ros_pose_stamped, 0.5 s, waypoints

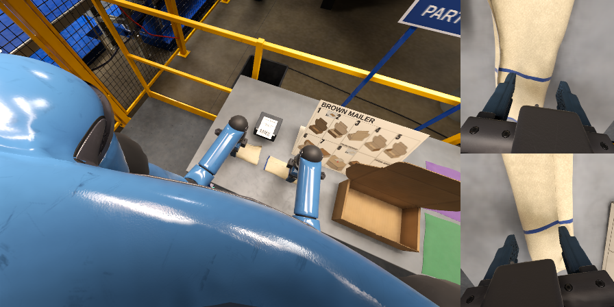R 434 -136 46, 0 0 -100, 100 0 0, 62. L 443 156 47, 0 1 -100, -100 0 0, 62. Base. Camera 84 25 868, 36 17 -92, 42 -91 0
right_pose: {position: {x: 0.4343, y: -0.1358, z: 0.0463}, orientation: {x: 0.706, y: 0.708, z: -0.001, w: 0.000}}
right_gripper: {position: 0.0620}
left_pose: {position: {x: 0.4427, y: 0.1560, z: 0.0471}, orientation: {x: -0.708, y: 0.706, z: 0.003, w: 0.004}}
left_gripper: {position: 0.0623}
base: {forward: 0.0000, left: 0.0000, turn_left: 0.000}

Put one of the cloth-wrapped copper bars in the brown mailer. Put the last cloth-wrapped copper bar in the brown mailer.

right_pose: {position: {x: 0.4341, y: -0.1349, z: 0.0251}, orientation: {x: 0.706, y: 0.708, z: -0.001, w: 0.000}}
left_pose: {position: {x: 0.4418, y: 0.1565, z: 0.0256}, orientation: {x: -0.711, y: 0.703, z: 0.000, w: -0.002}}
base: {forward: 0.0000, left: 0.0001, turn_left: 0.000}
